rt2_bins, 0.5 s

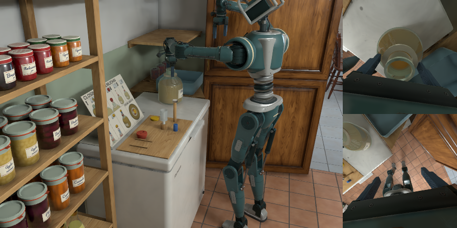R 399 -120 444, 0 0 -100, 0 -100 0, 110. L 586 170 205, -1 0 -100, 85 -53 -1, 99. Base. Camera -842 1729 817, 62 -68 -40, -74 -67 0

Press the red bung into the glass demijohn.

0 128 128 128 128 128 128 0 128 128 138 128 128 128 65 128 128 128
